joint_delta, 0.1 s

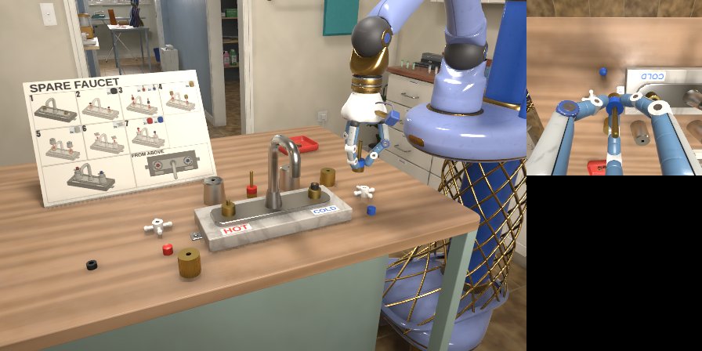R joints -31 42 -10 83 9 56 48, 554 219 966, 0 1 -100, 86 -51 0, 20, tips 0 -18 146, 16 9 147, -16 9 147. Torso joints 580. Base. Camera 1046 881 1290, -34 -84 -41, -93 38 -1

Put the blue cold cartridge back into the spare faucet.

R538551500388501558476485t500508496i488493494m513493494 B500500500
